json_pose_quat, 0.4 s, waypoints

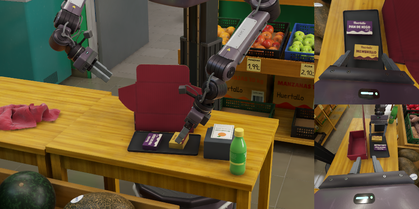R 557 104 217, -45 62 -65, 82 58 -1, 34. L 467 383 48, 21 -47 -86, -91 -41 0, 96. Camera 1701 1429 909, -66 -62 -42, -68 73 -2
{"right": {"position": [0.557, 0.104, 0.217], "rotation": [0.376, -0.418, -0.805, -0.190], "gripper": 0.034}, "left": {"position": [0.467, 0.383, 0.048], "rotation": [0.145, 0.810, -0.523, 0.224], "gripper": 0.096}}

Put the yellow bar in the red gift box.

{"right": {"position": [0.558, 0.104, 0.217]}, "left": {"position": [0.471, 0.371, 0.026], "rotation": [0.144, 0.810, -0.522, 0.224]}}
